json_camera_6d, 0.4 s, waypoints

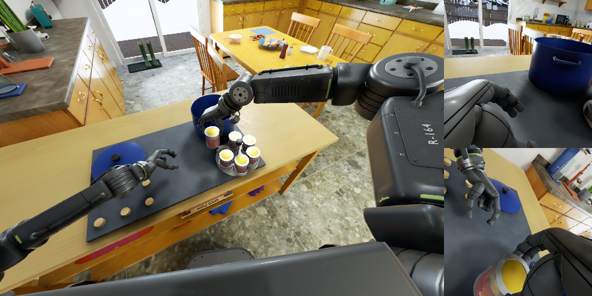R -36 -60 561, -1 63 78, -96 -21 17, 49, tips 11 9 104, 20 70 105, 5 71 105, -8 36 47, -18 35 43. L -185 52 593, 68 22 70, 33 76 -56, 41, tips 13 -15 105, 20 -68 105, 5 -69 105, -8 -34 55, -18 -33 49. Base. Camera 583, 0 -62 -79
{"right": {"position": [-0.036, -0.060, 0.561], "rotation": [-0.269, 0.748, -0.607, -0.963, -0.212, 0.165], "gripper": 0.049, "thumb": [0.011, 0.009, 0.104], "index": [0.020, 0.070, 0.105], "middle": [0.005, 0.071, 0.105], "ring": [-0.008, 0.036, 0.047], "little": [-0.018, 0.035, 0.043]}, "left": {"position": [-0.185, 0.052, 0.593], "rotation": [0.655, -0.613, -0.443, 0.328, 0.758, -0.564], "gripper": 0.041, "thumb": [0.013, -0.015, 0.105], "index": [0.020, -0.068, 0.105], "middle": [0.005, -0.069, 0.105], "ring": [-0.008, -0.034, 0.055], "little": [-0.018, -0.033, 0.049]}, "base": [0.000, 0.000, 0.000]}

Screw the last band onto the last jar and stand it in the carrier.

{"right": {"position": [0.008, -0.061, 0.591], "rotation": [-0.569, 0.635, -0.522, -0.822, -0.447, 0.352], "gripper": 0.034, "thumb": [0.016, 0.046, 0.093], "index": [0.018, 0.050, 0.103], "middle": [0.005, 0.051, 0.100], "ring": [-0.009, 0.035, 0.047], "little": [-0.018, 0.034, 0.044]}, "left": {"position": [-0.287, 0.039, 0.600], "rotation": [0.868, -0.466, -0.173, 0.306, 0.776, -0.552], "gripper": 0.046, "thumb": [0.013, -0.010, 0.105], "index": [0.020, -0.068, 0.105], "middle": [0.005, -0.069, 0.105], "ring": [-0.008, -0.034, 0.055], "little": [-0.018, -0.033, 0.051]}, "base": [0.000, 0.000, 0.000]}
